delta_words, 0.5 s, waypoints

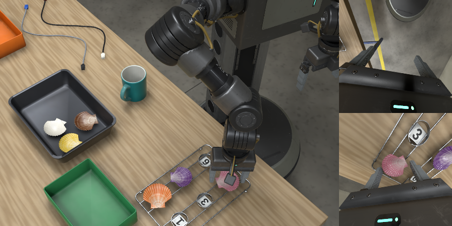R 153 1078 635, -5 100 1, -100 -5 0, 76. L 411 918 857, 0 100 0, 91 0 41, 110. Base. Camera 1111, -1 78 63, 100 1 0

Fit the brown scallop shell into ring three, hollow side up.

R left 35 up 36 away 16 cw 1 open 11 L right 0 B500500500
